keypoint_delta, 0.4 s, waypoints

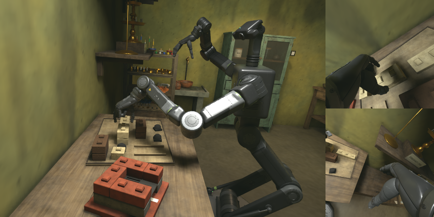R 139 84 1379, 0 100 0, -97 0 23, 96, tips 15 -12 123, 21 106 124, 4 106 125, -13 107 122, -28 104 102. L -169 401 995, 1 100 0, 99 -1 13, 45, tips 15 -6 124, 15 -88 126, 6 -43 74, -10 -40 67, -21 -39 60. Base. Camera 1324, 2 31 95, 100 -8 0

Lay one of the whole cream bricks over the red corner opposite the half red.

R500500500 L500546500494501499502501500t500500500i500499500m500500500r500500499l500500500 B500500500
